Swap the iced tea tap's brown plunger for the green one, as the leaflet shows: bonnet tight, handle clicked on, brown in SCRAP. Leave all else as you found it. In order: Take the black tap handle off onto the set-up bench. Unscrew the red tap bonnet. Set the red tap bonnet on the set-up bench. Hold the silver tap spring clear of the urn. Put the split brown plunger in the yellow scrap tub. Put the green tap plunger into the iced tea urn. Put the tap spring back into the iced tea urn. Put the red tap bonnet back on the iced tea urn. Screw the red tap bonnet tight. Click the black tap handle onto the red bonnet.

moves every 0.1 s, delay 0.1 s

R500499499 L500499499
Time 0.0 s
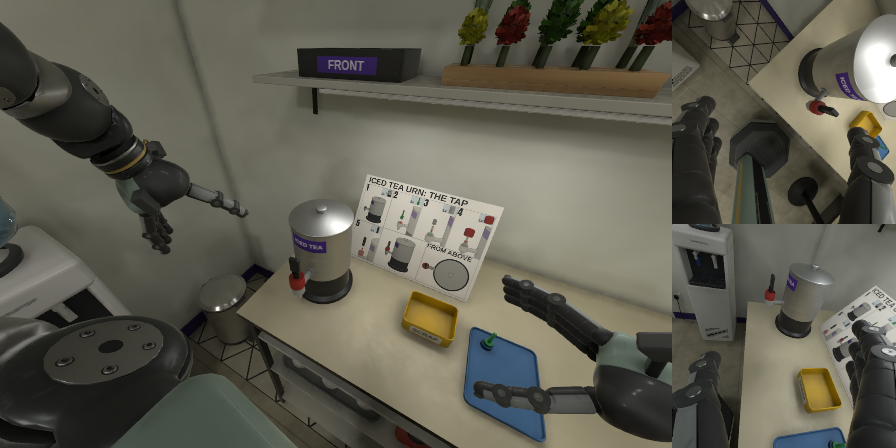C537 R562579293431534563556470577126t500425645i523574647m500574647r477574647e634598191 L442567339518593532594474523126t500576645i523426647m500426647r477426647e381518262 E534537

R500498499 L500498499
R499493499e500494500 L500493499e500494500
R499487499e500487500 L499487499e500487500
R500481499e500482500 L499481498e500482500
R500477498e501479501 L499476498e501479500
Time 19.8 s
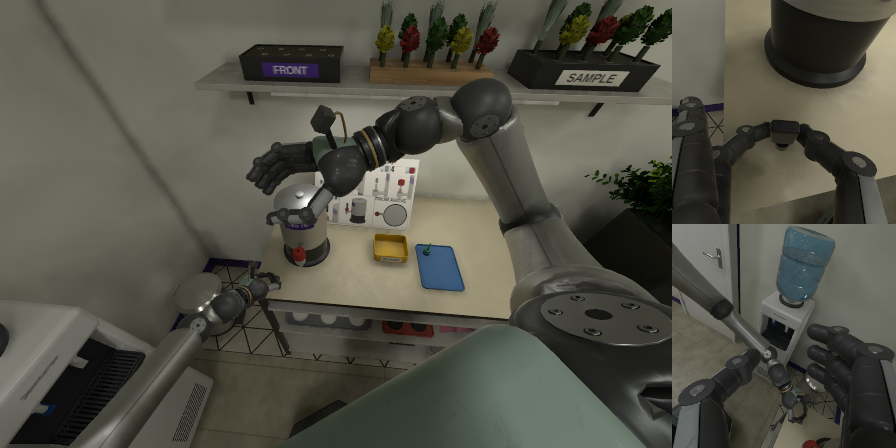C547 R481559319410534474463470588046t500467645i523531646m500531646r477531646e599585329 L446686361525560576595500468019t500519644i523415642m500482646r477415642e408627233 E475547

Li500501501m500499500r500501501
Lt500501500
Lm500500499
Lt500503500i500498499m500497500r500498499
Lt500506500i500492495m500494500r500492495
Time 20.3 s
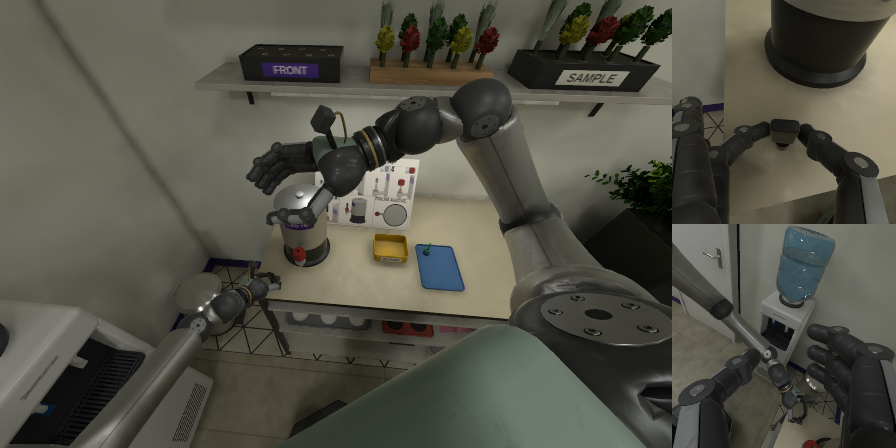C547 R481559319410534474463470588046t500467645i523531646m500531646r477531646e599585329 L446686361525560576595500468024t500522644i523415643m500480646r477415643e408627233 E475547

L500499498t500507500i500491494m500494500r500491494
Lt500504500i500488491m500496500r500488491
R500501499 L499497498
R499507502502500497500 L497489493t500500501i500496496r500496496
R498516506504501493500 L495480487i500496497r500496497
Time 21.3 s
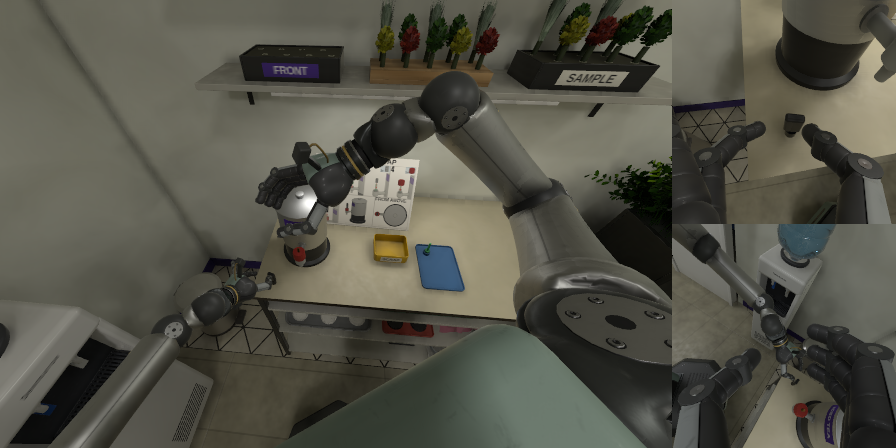C547 R479579328423561483455467583046t500467645i523531646m500531646r477531646e598572335 L438673356521563575596500473036t500527645i523399630m500474646r477400631e400623228 E475547

R497537517509500484500e486469513 L492497501498498500500
R497537516509500483500e482471513
R496538515509500483500e477473513
R496539515509500483500e472474514
R496538516509500484500e470474512 Le500501502
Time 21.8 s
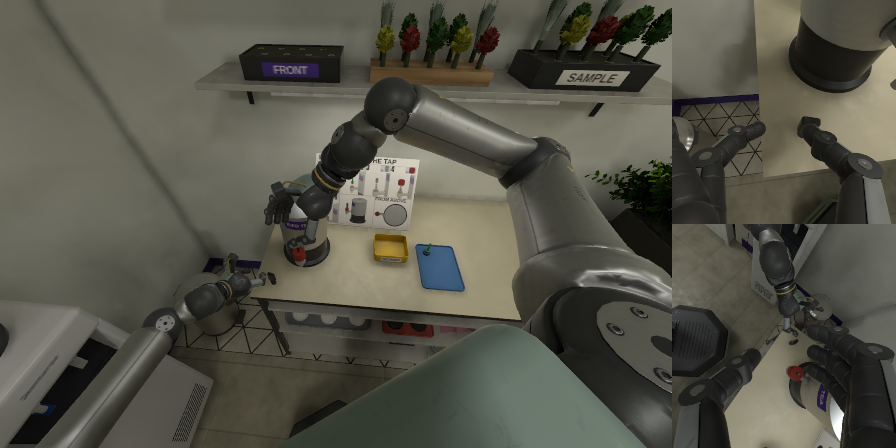C547 R477599337442582493446469578046t500467645i523531646m500531646r477531646e591560340 L436673356520564574597499474036t500527645i523398629m500474646r477398629e400623228 E475547

R496538517508500484500e467472510
R496538517508500483500e461474510
R496539516508500483500e455477508
R496539515508499483500e451483506
R496539516508499483500e449488504
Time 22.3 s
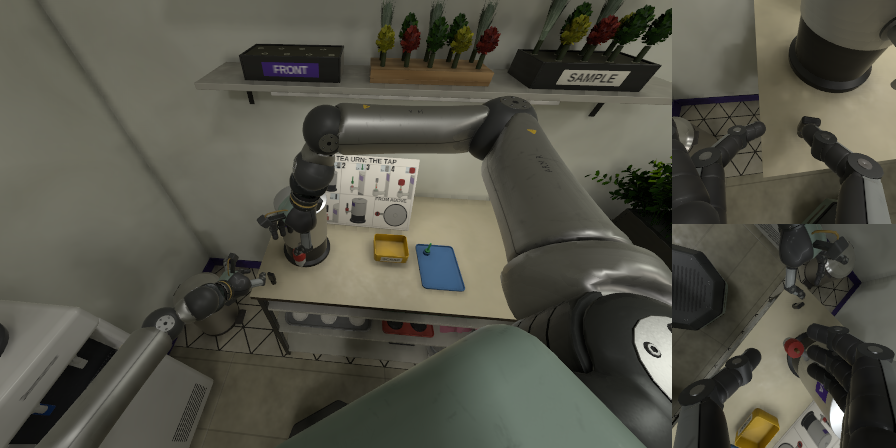C547 R476620348470595506437476574046t500467645i523531646m500531646r477531646e572546345 L436673356520564574597499474036t500527645i523398629m500474646r477398629e400622228 E475547

R496538516507499483500e446492501
R497536517506499484500e446497498
R497533518506500485500e449498495
R498525520504500491500e466503496
R500516520e485505498
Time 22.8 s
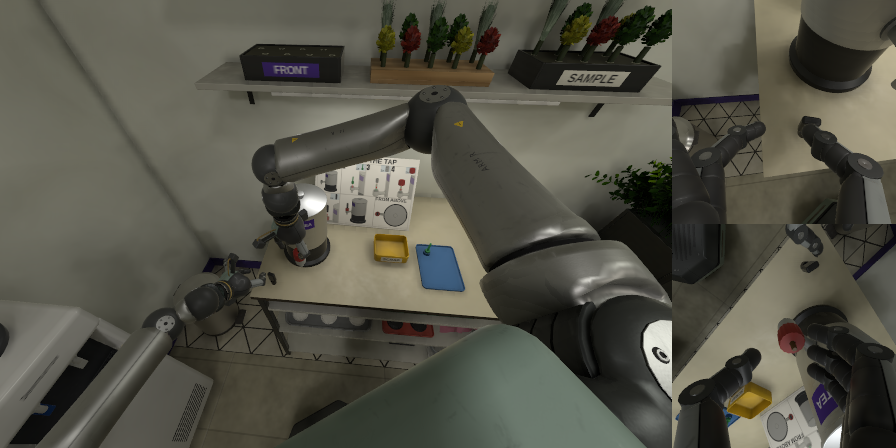C547 R474642360500599517430488571046t500467645i523531646m500531646r477531646e542543345 L436673356520564574597499474036t500527645i523398629m500474646r477398629e400623228 E475547

R502508513e497505500
hold
hold
hold
hold
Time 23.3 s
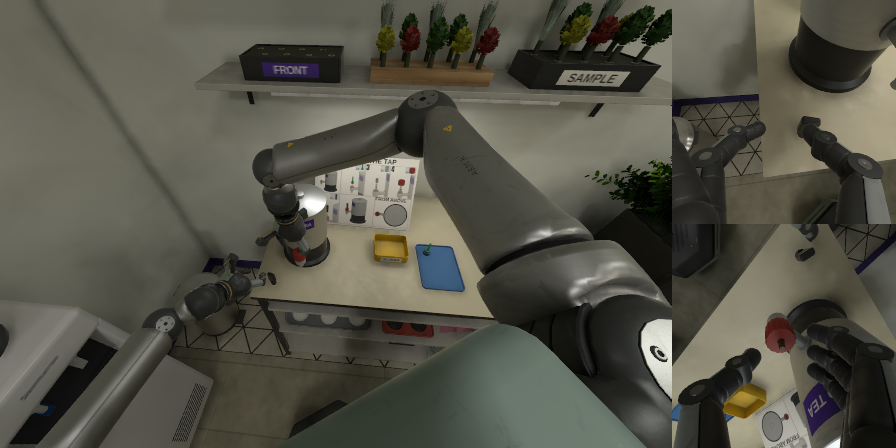C547 R474644363500599517430487571046t500467645i523531646m500531646r477531646e541544345 L436673356520564574597499474036t500527645i523398629m500474646r477398629e400623228 E475547

hold
L501499500
hold
hold
L501499499
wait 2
R503513499
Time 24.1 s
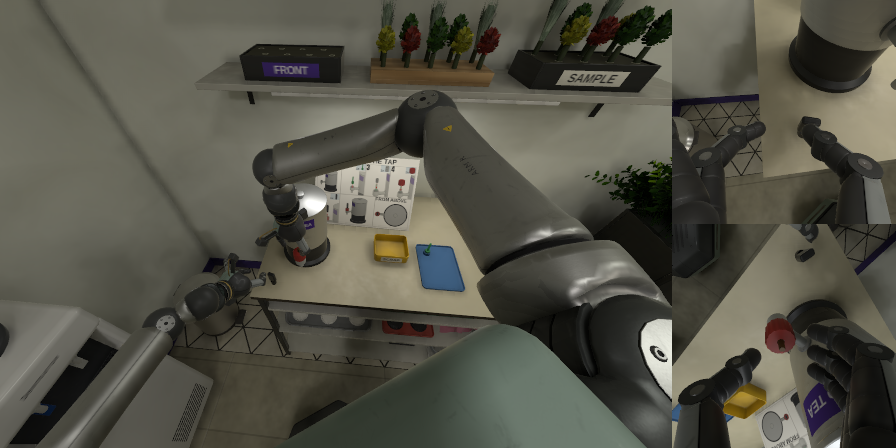C547 R474644363500599517431487571046t500467645i523531646m500531646r477531646e541544345 L436673356520564574597499474036t500527645i523398629m500474646r477398629e400623228 E475547

R505525500
R504527501
R502519502501500500500
R501510500
hold
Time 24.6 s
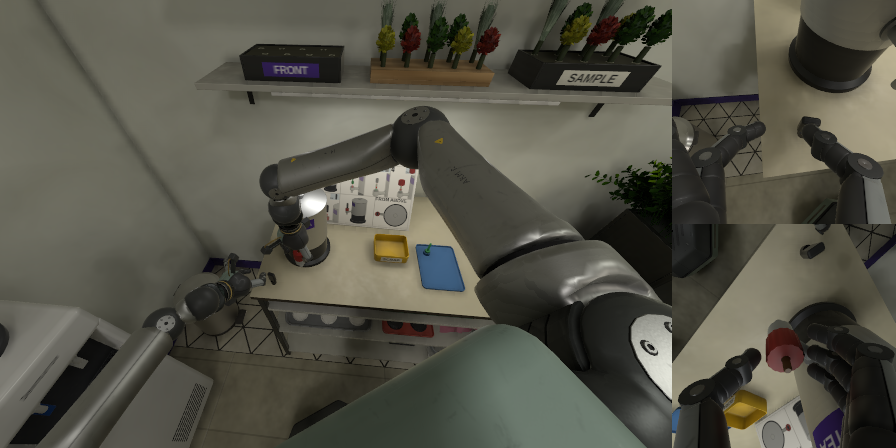C547 R475654364500598517431488571046t500467645i523531646m500531646r477531646e540550345 L436673356520564574597499474036t500527645i523398629m500474646r477398629e400623228 E475547

R501499499
hold
hold
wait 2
R502499500
hold
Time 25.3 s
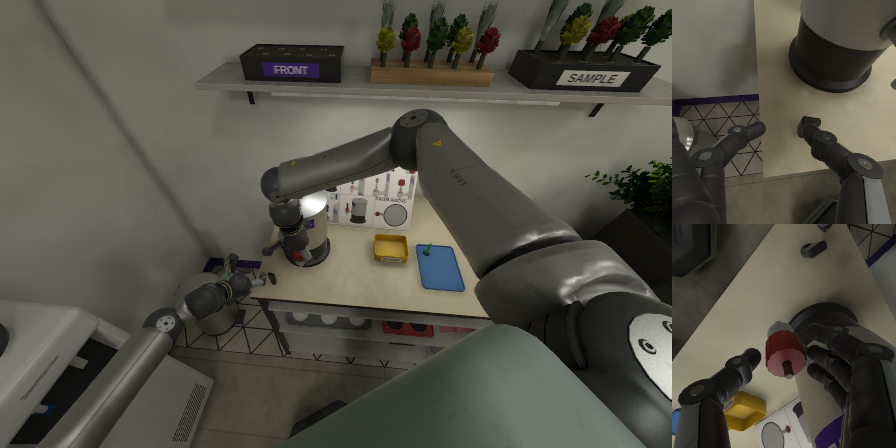C547 R475655364500598518430487571046t500467645i523531646m500531646r477531646e541551345 L436673356520564574597499474036t500527645i523398629m500474646r477398629e400623228 E475547

R501499499
hold
hold
R501499498t500503500i500497500m500497500r500497500
R501499497500499501500t500507500i500493500m500493500r500493500
Rt500510500i500490500m500490500r500490500
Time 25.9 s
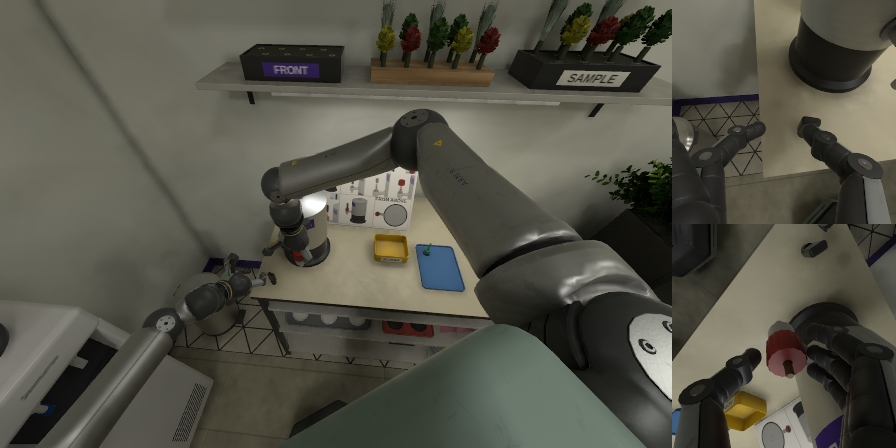C547 R475655364500598518430487571044t500468645i523530646m500530646r477530646e541551345 L436673356520564574597499474036t500527645i523398629m500474646r477398629e400623228 E475547

Rt500501500i500500501m500499500r500500501
Rt500505498i500500499m500498499r500500499
R501500499499498499500t500510496i500498498m500494498r500498498
R501500499500493498500t500516494i500493497m500491497r500493497
R501499499500485498500m500491498e496495499
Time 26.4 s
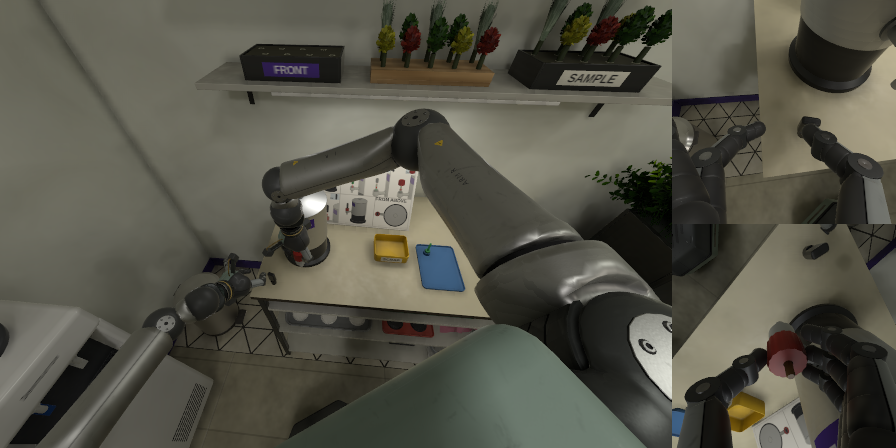C547 R475655364500599517428488568034t500476643i523524645m500528646r477524645e541551345 L436673356520564574597499474036t500527645i523398629m500474646r477398629e400623228 E475547

R501498500500469495500t500515495i500493499m500487497r500493499
R501498501500453492500t500514496m500485497
R500498501500446491500i500496500m500483496e491486497
R500498502500445491500
R499498502500445491500t500515495m500485497e488483495
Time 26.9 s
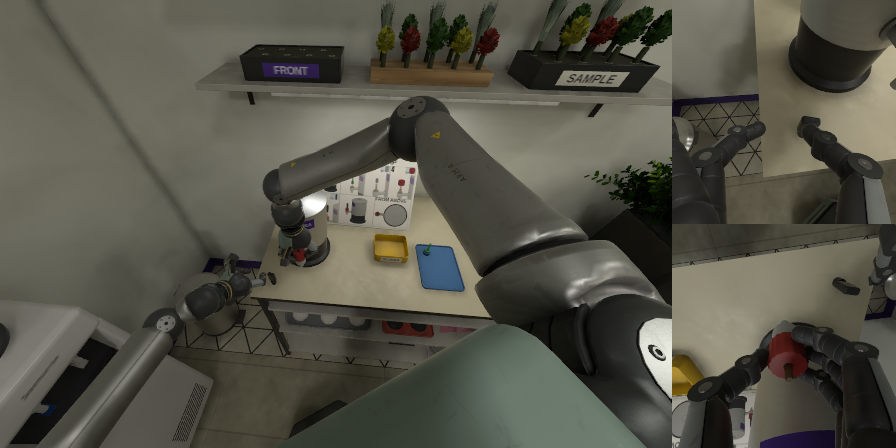C547 R476655364499599517400499503033t500478644i523516644m500528646r477519644e539546345 L436673356520564574597499474036t500527645i523398629m500474646r477398629e400623228 E475547

R499498502501445490500t500517494i500498500m500485497r500496500e490490496
R499498501501445490500e494497498
R498498501500445490500e496500499
R498498501500445490500e496501499
R497498500501445490500e496501499
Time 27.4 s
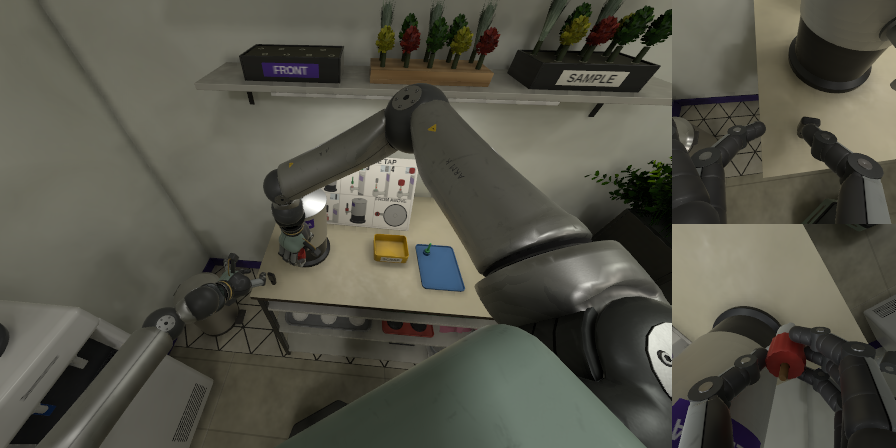C547 R476655364499599516447513416033t500476645i523514644m500527646r477517645e537541343 L436673356520564574597499474036t500527645i523398629m500474646r477398629e400623228 E475547

R497498500501445490500e495502499
R497498499501445491500e495501499
R497498498501444491500e493498498
R497498497502444491500e495501499
R497498496502444491500e495501499
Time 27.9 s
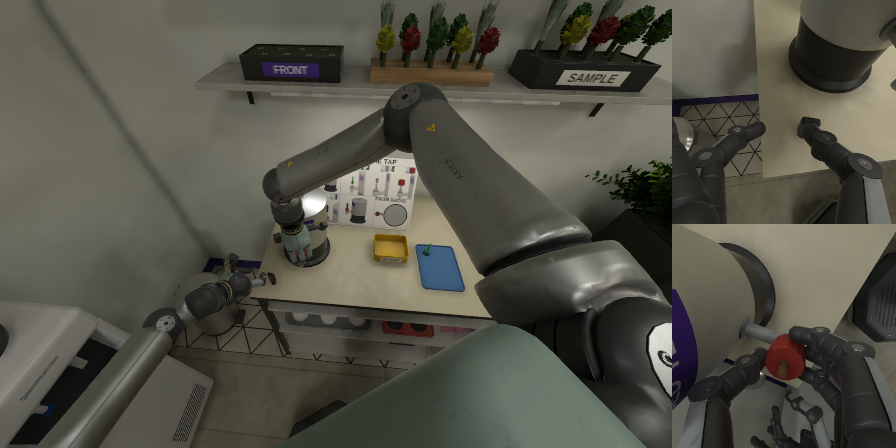C547 R475655365499599516547515413033t500476645i523514644m500527646r477517645e536541343 L436673356520564574597499474036t500527645i523398629m500474646r477398629e400623228 E475547

R497498496501445491500e495501499
R498499495501445491500e495502499
R499499495501449492500e496501499
R500499495500467495500e496500499
R500499495500488498500e496500499
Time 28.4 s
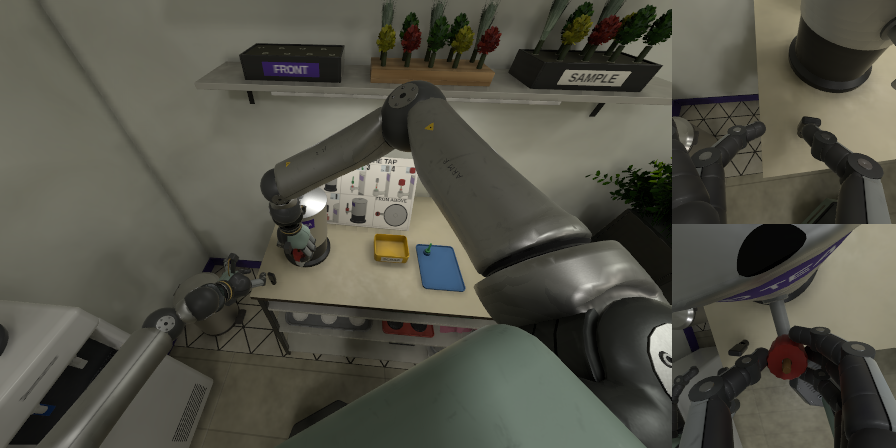C547 R475654364499599517600502492033t500478644i523514644m500528647r477519645e535540342 L436673356520564574597499474036t500527645i523398629m500474646r477398629e400623228 E475547

Re498503500
Rt500516494m500484496r500495498
hold
Rt500512496m500487497r500496499
Rt500504499m500496499r500499500
R501498496500501500500t500499500m500501500r500500501
Ri500501500r500501500
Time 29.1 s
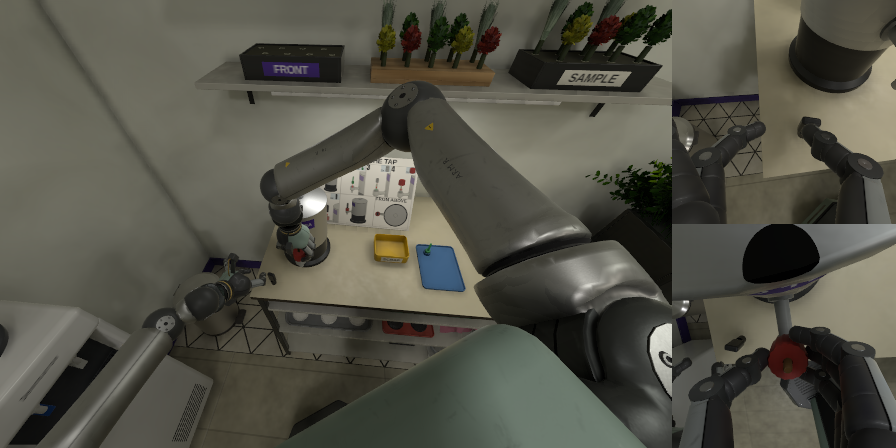C547 R474654364499598517600502493033t500478644i523514644m500529648r477519645e535540342 L436673356520564574597499474036t500527645i523398629m500474646r477398629e400623228 E475547

R501498496500501500500i500502500m500501500r500501500
R502499497500503500500t500500499m500501500r500502500
R502499498500506501500t500498500i500504500m500503500r500504500
R502499498500512502500t500493500i500512501m500506499r500508500
R503499498500519504500t500492500i500516502m500503499r500508501
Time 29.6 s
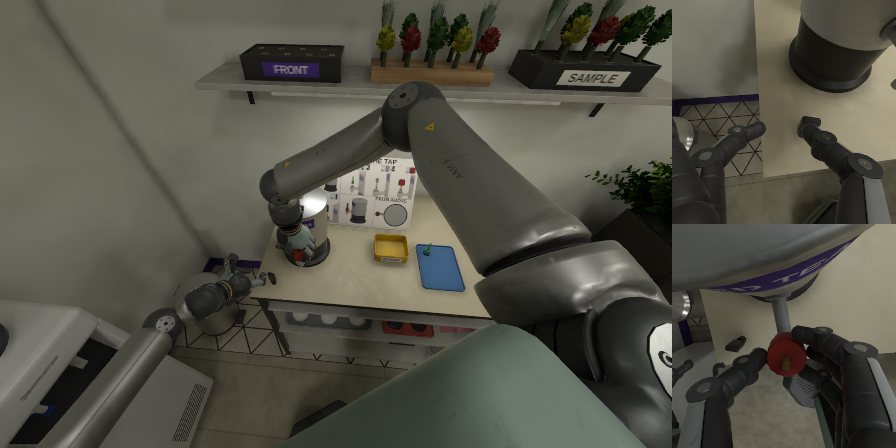C547 R475654364499598518599503488039t500474644i523516644m500531648r477521646e536540343 L436673356520564574597499474036t500527645i523398629m500474646r477398629e400623228 E475547

R502499499500533506500t500492500i500511502m500501499r500507501
R502500499500547508500t500497500m500498499
R501500499500552509500m500497500
R500499499500553509500e503515502
R500499500500553509500
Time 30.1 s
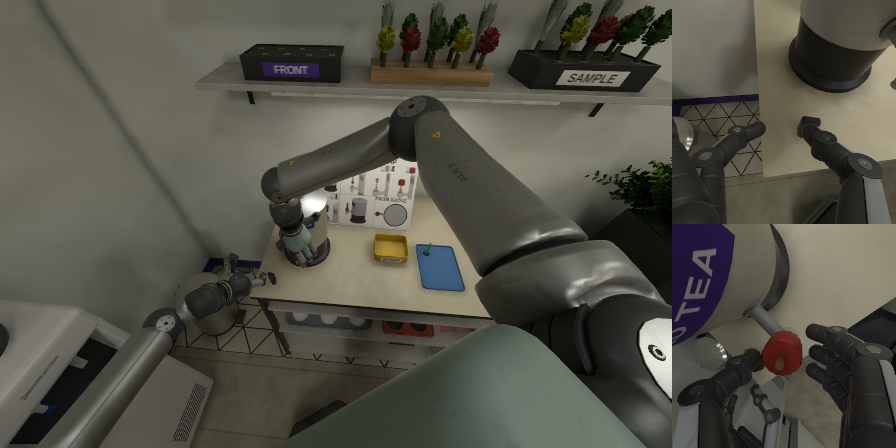C547 R475654364499598517569513429048t500467645i523530646m500533646r477530647e539546344 L436673356520564574597499474036t500527645i523398629m500474646r477398629e400623228 E475547

R501499499500553509500m500499500
R501499499500553509500e505513502
R501499499500553509500
R501500499500553509500
R501500499501553509500
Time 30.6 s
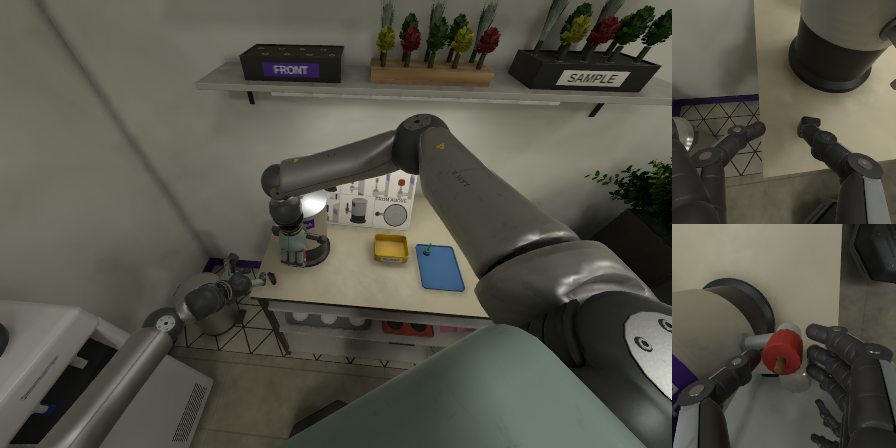C547 R475654364500599517475516405046t500467645i523530646m500531647r477530647e542554345 L436673356520564574597499474036t500527645i523398629m500474646r477398629e400623228 E475547

R500499499501553509500e499506500
R501499499500553510500e499500500 Le500499503
R500498499500553510500e498499500
R501499499500554510500e497500500
R502501498500553509500e497502500
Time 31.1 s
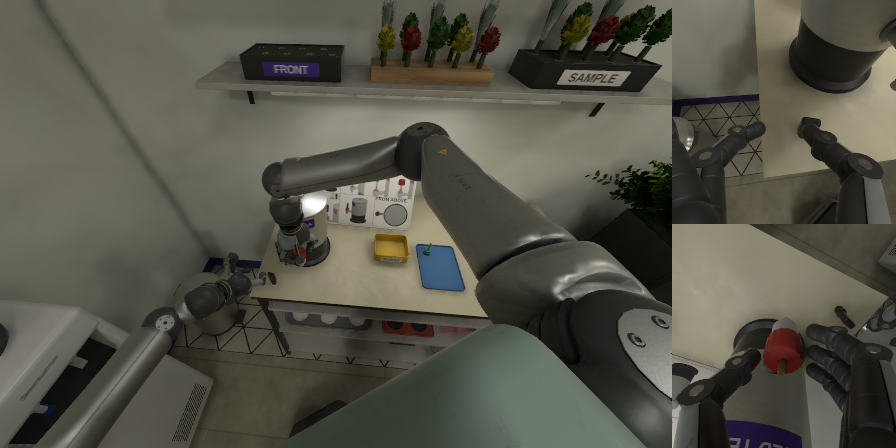C547 R475654364499598518404504472046t500467645i523530646m500531647r477530647e544556345 L436672356520564574597499475036t500527645i523398629m500474646r477398629e400622228 E475547

R501499499500553509500e498501500 Le501499502
R500499499500553509500e499499499
R500499499500549509500e498499500 Le501497502
R501500499500531506500
hold
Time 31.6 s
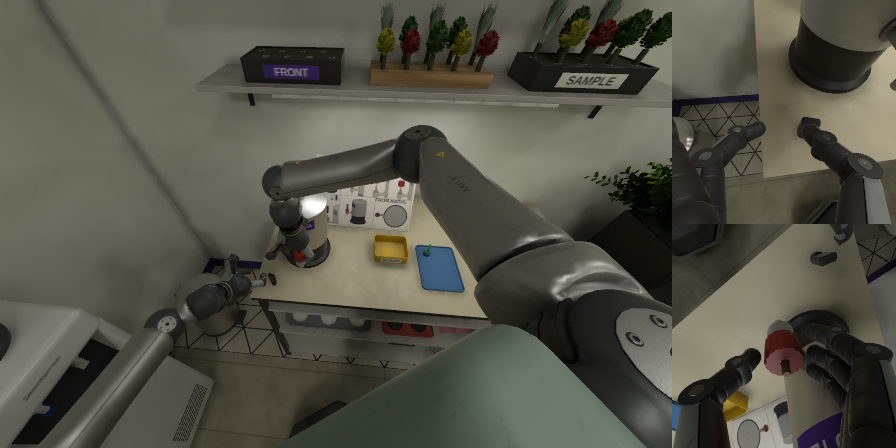C547 R475655364499598517424488563046t500467645i523530646m500531647r477530647e543557345 L436674356520564574597499474036t500527645i523398629m500474646r477398629e400623228 E475547

hold
hold
R502500498t500501500i500499500m500498500r500498500
R503501497500500499500t500505500i500495500m500495500r500495500
R503500498500499499500t500508500i500492500m500491500
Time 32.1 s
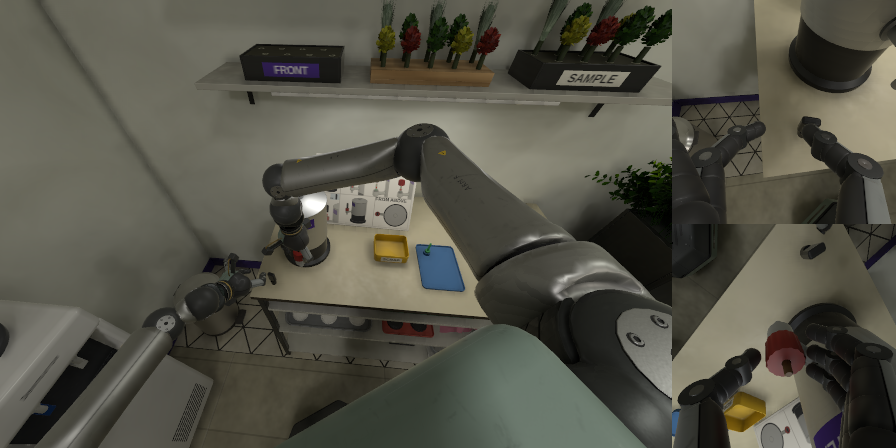C547 R475655364499598517430487570045t500468645i523530646m500530647r477529647e544557345 L436673356520564574597499474036t500527645i523398629m500474646r477398629e400622228 E475547

R501499499500497499500t500510500i500496500m500495500r500495500
R501499499500493499500t500504500i500496500m500500499r500495500
R502499499500485497500t500504500i500496500m500501499r500495500
R502499499500469495500i500499500m500496499r500499500
R501499499500454492500t500507498i500497499m500491499r500498499e495487500
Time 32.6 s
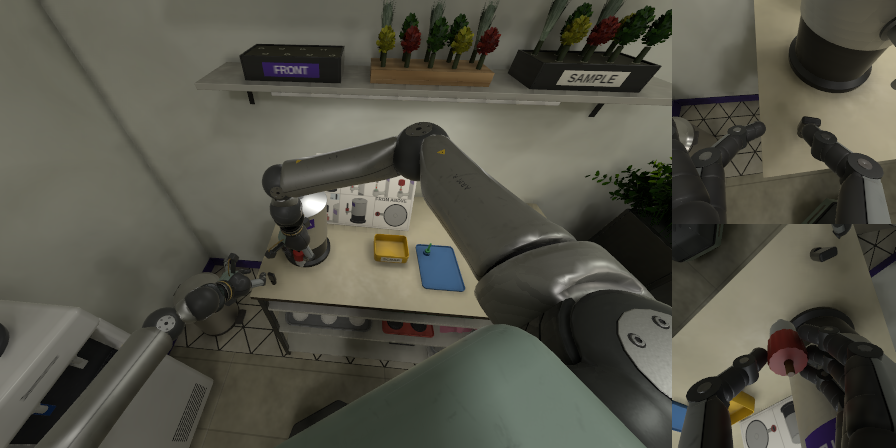C547 R476655364500599517418490557037t500475645i523522646m500529647r477522647e543556345 L436673356520564574597499474036t500527645i523398629m500474646r477398629e400622228 E475547

R501499500500447491500t500511496i500496498m500488498r500496498
R500499500500445490500t500512496i500495499
R500499500499445490500t500513496i500495499m500487498r500496499e492487498
R500498500499446490500
R500498500500446491500r500497500e488483496
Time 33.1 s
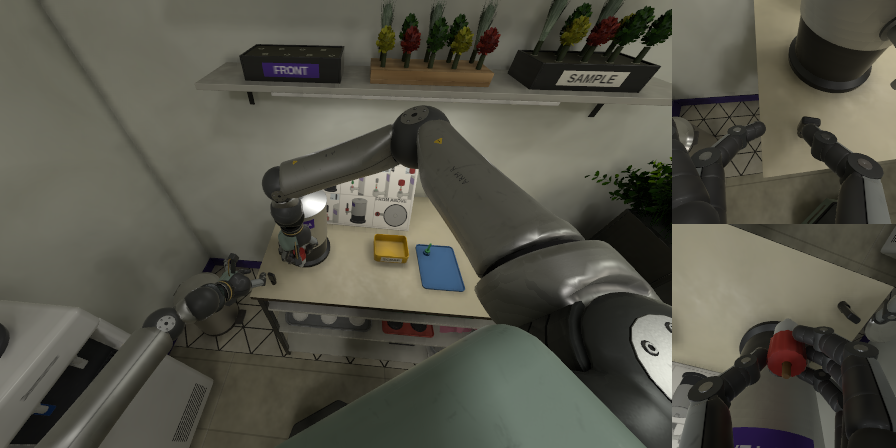C547 R476655364500599517408506462034t500477645i523517645m500528647r477518645e541549345 L436673356520564574597499474036t500527645i523398629m500474646r477398629e400622228 E475547

R499499499500445491500
R499498499500446490500r500499500
R499498499500445490500
R500499499501446490500e491494497
R500498498501446490500e495500499
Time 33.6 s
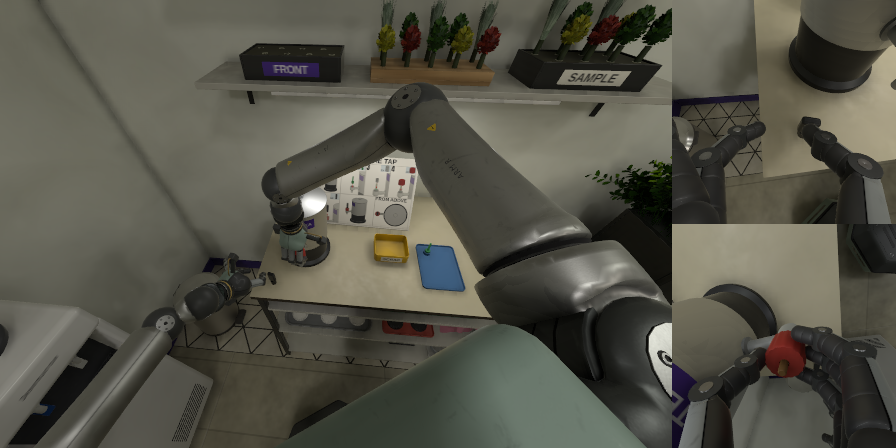C547 R475654365500599516487516402034t500476645i523516645m500528647r477516645e536541343 L436673356520564574597499474036t500527645i523398629m500474646r477398629e400622228 E475547

R500499498501445490500
R500499498500445491500e496501499
R500499498500445491500e499502500
R500499498500446491500e498503500
R500499497501446491500e498503500
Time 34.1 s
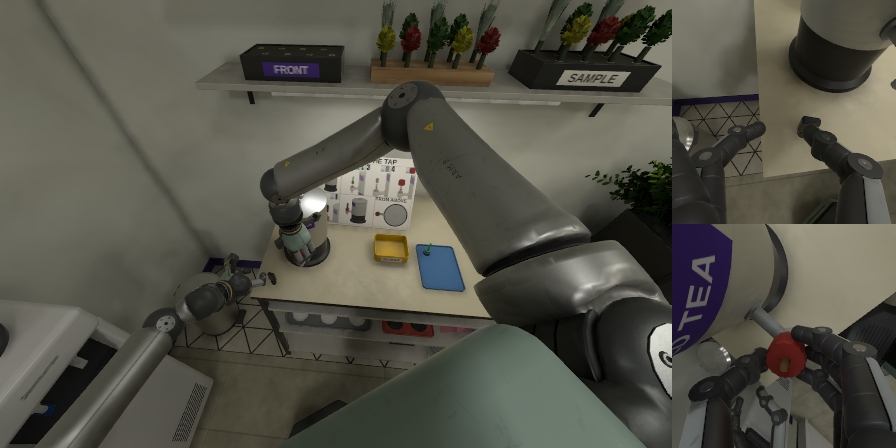C547 R475654364500599517579510439034t500477645i523516645m500528647r477517645e535540342 L436673356520564574597499474036t500527645i523398629m500474646r477398629e400622228 E475547

R501499497501449491500e497500499
R502499497500468494500m500486497
R502499498500489498500
hold
hold
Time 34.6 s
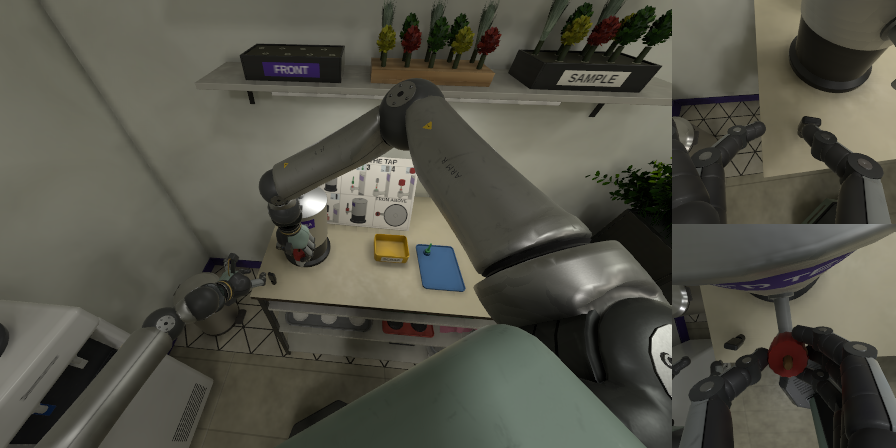C547 R475654364500598517600501494033t500478644i523517645m500529648r477517645e535539342 L436673356520564574597499474036t500527645i523398629m500474646r477398629e400622228 E475547

R502499499500502500500t500509497m500489497
R502498499500503500500t500503499m500496499
R503498498500504500500t500499500i500501500m500501500r500501500
R503498499500507501500
R503499499500512502500i500502500m500501500r500502500
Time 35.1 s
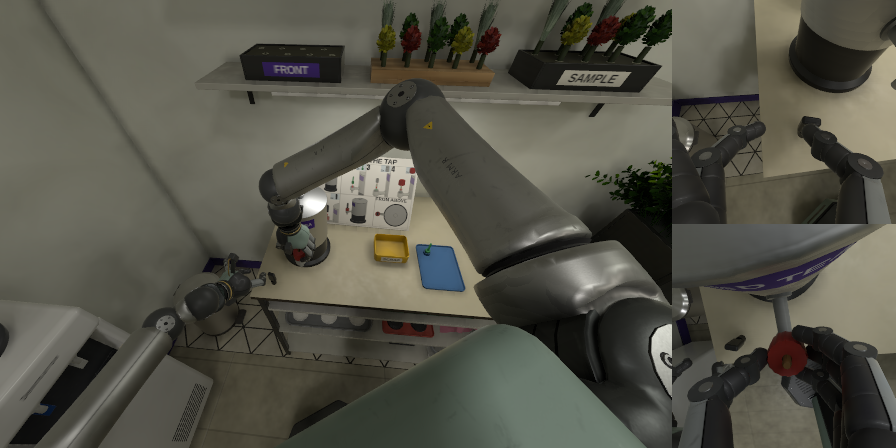C547 R475654364500598517599502490036t500476645i523517645m500529648r477517645e535539342 L436673356520564574597499474036t500527645i523398629m500474646r477398629e400622228 E475547

R503499499500519503500t500500499i500502500m500502500r500502500
R503499499501534506500t500498500i500504500m500504500r500504500
R502499500501547508500t500494500i500511501m500506500r500509501
R502500500500552509500t500493500m500503499r500510501
R502499500500553509500t500493500i500508501m500500499r500508501
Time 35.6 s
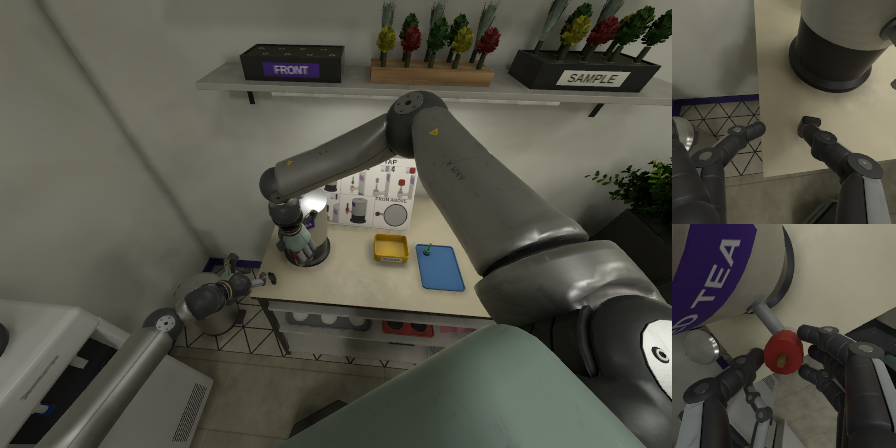C547 R475654364500598517576511436045t500471645i523524645m500533648r477523646e538544344 L436673356520564574597499474036t500527645i523398629m500474646r477398629e400622228 E475547

R501499499501553509500t500497500i500504501m500497499r500505501
R501499499501554509500e505514502
R500499499501553510500t500501500
R500499499501553510500i500501500r500501500
R501500499500553509500m500499500e502513500 Le501501502
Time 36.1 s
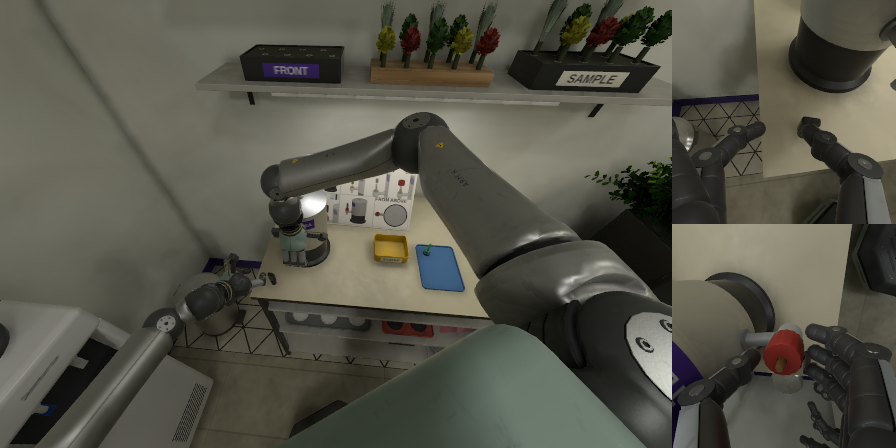C547 R475654364500598518485517403047t500467645i523530647m500531647r477530647e542552345 L436673356520564574597499474036t500527645i523398629m500474646r477398629e400622228 E475547

R501500499500553509500
R500499499500553509500e499504500 Le501501502
R501499499501553509500e498502500
R500498499501553509500e498498500 Le500500502
R501499498500553510500e500500500
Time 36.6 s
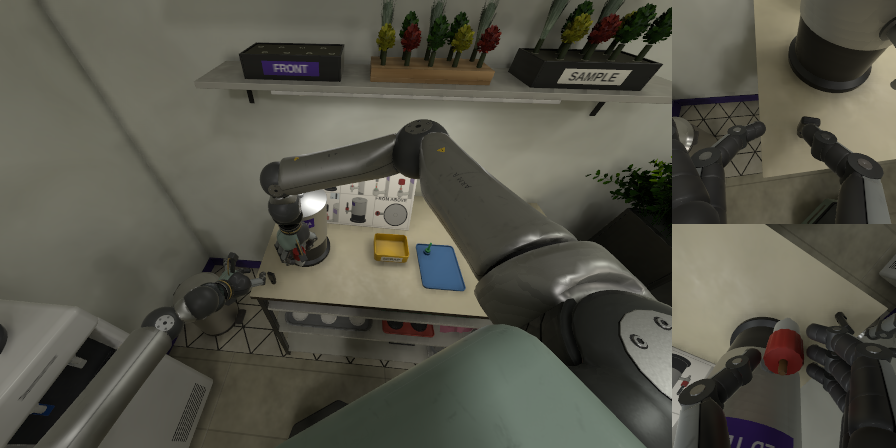C547 R475653364500598518408507462046t500467645i523530647m500531647r477530647e543554345 L436672356520564574597499474036t500527645i523398629m500474646r477398629e400622228 E475547

R500498499501554510500e498498500 Le502496502
R502501499500554509500e497505500
R501499499500553509500e498503500
R501499499501549509500e499500500
R500499499501531506500
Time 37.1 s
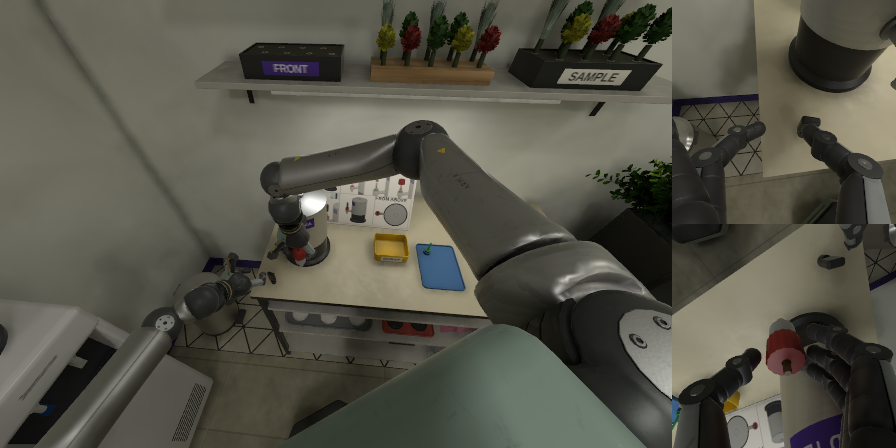C547 R475653364500599517418490557046t500467645i523530647m500531647r477530647e543555345 L436672356520564574597499474036t500527645i523398629m500474646r477398629e400622228 E475547

R501500499500511502500
hold
hold
R501499498500499500500t500502500i500498500m500498500r500498500
R501500497t500505500i500495500m500494500r500495500
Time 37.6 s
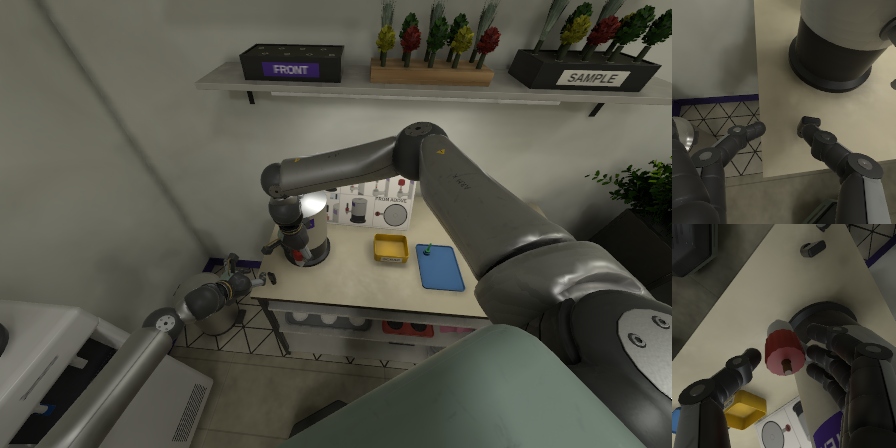C547 R475654364500598517430488571046t500468645i523530647m500531647r477530647e543556345 L436673356520564574597499474036t500527645i523398629m500474646r477398629e400622228 E475547

R501500498500498500500t500508500i500492500
R501500499500497500500t500505500i500495500m500494500r500495500
R502499499500493499500t500505500i500495500m500500499r500495500
R502499499500485498500t500505500i500496500r500495500
R502499499500469495500t500503499i500499500m500497499r500499500
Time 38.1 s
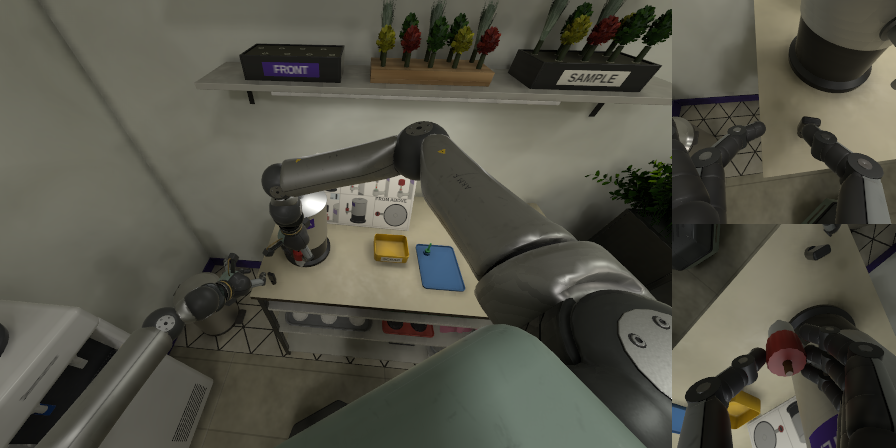C547 R475654364500598517424488564036t500474645i523523647m500528647r477523647e543556345 L436673356520564574597499474036t500527645i523398629m500474646r477398629e400622228 E475547

R501499500500454492500t500507498i500498499m500492499r500498499e495487500
R500499500500447491500t500511496i500496498m500489498r500496498
R500499500500446491500t500512496i500495498m500489498
R500498500500445490500t500513496i500495499m500489498r500496499e490485497
R500498500500446490500
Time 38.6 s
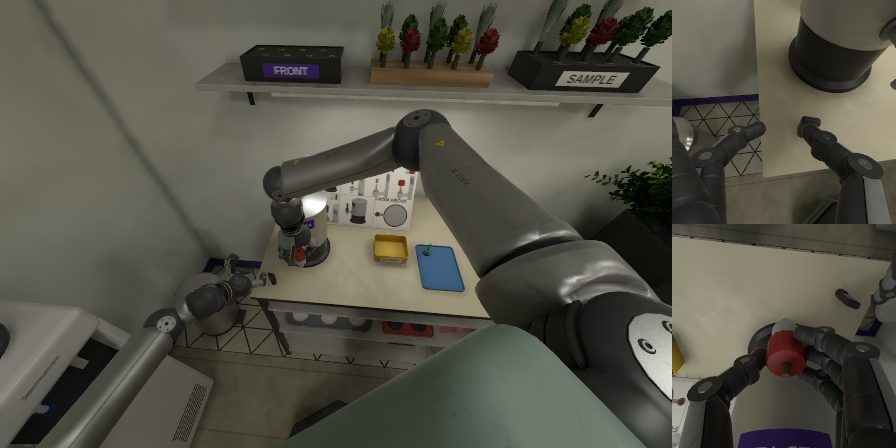C547 R475654364499598517404504471033t500476645i523517645m500527646r477518645e541548345 L436673356520564574597499474036t500527645i523398629m500474646r477398629e400623228 E475547

R500498500500446490500m500488498r500498500
R499498500500446490500t500513496r500498500e488485496
R499498500500445490500
R499498499501446491500
R499498499501445491500e492494497
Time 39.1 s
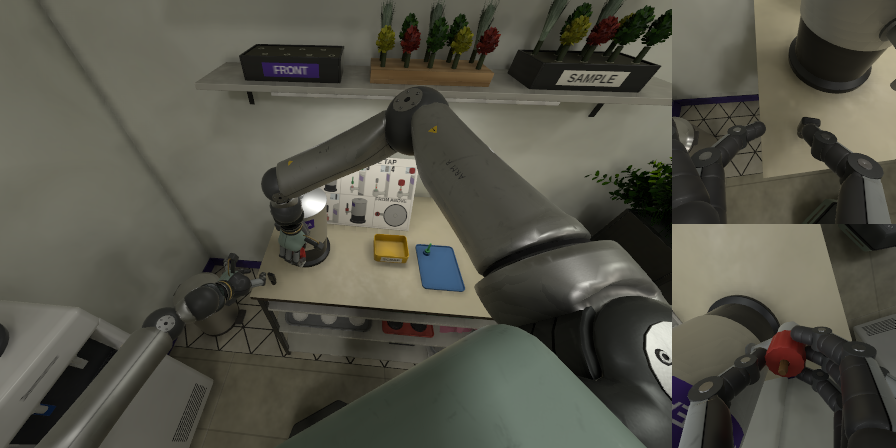C547 R475654365499599517466515407034t500476645i523516645m500527646r477516645e537542343 L436673356520564574597499474036t500527645i523398629m500474646r477398629e400622228 E475547

R499498499501445490500e493499498
R499499499501445490500e495501499
R499499498501445490500e497504500
R499499498501445491500e497504500
R500499497500445491500e496500499
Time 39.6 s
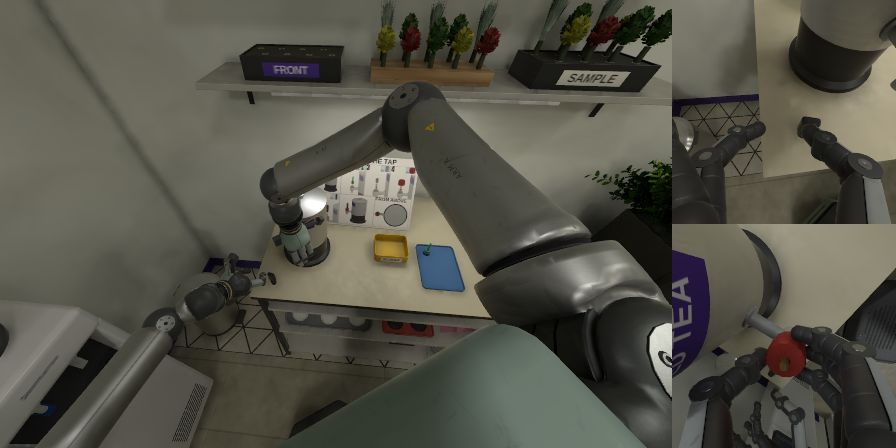C547 R475654365500599517564513425033t500477645i523516645m500528647r477516645e535540343 L436673356520564574597499474036t500527645i523398629m500474646r477398629e400622228 E475547

R500499497500446491500t500514495i500498500m500485497r500498500e499502500
R500499497500449491500
R501499497501469495500
R502499498501489498500t500511496i500497499m500484496
hold
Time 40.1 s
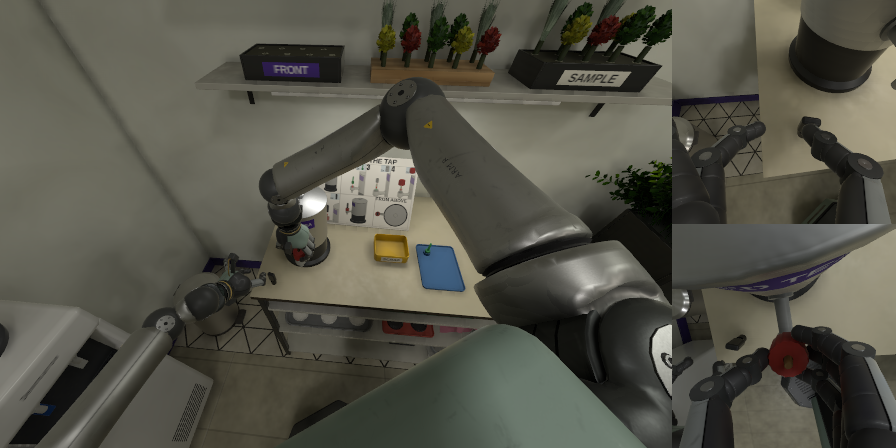C547 R474654364499598518600502493033t500478644i523516645m500529648r477516645e535539342 L436673356520564574597499474036t500527645i523398629m500474646r477398629e400622228 E475547

R502499499500500500500t500510497
Rt500509497i500498499m500485496r500499499
hold
Rt500507498m500489497
R501499498500501500500t500503499i500499500m500496499r500499500
R502498498500502500500t500500499i500501500m500501500r500500501
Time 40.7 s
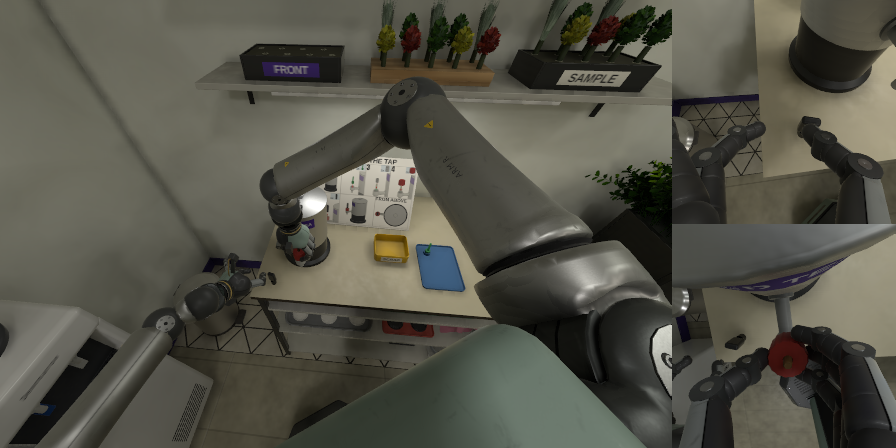C547 R474654364499598517600502494033t500478644i523516645m500528648r477516645e535539342 L436673356520564574597499474036t500527645i523398629m500474646r477398629e400622228 E475547

R502498499500504500500t500499500r500501500
R502498499500506501500i500502500m500501500r500502500
R502499499500512502500t500500499i500502500m500502500
R503499499500519503500t500498500i500504500m500504500r500504500
R503499499500533506500t500494500i500511501m500506500r500509501
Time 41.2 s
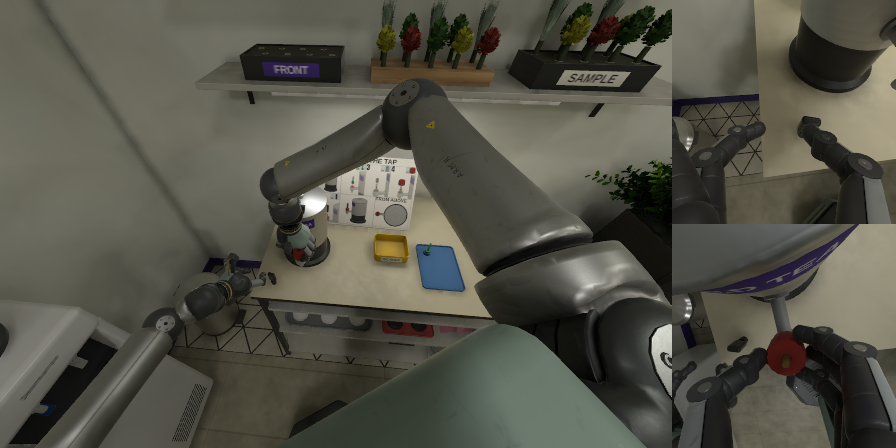C547 R475653364499599517598504483037t500475645i523518645m500530648r477518645e536539343 L436673356520564574597499474036t500527645i523398629m500474646r477398629e400622228 E475547

R502499499501546508500t500492500i500513501m500504499r500511501
R502500500500552509500t500492500i500509501m500501499r500509501
R501500500500553509500t500496500m500498499
R500499499500553509500t500499500m500497499r500503500
R500499498500553509500t500501500i500501500m500497500e502512501
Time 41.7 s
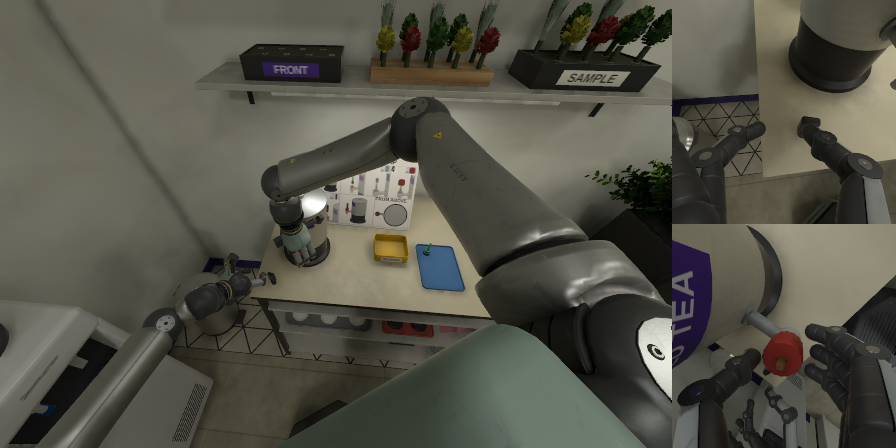C547 R475654364499599517553515417049t500467645i523530646m500534647r477529646e540547345 L436673356520564574597499474036t500527645i523398629m500474646r477398629e400622228 E475547

R501499499501553509500r500501500
R501499499501554509500
R501499499500554509500
R501499499500554510500
R501499500500554510500e499506501
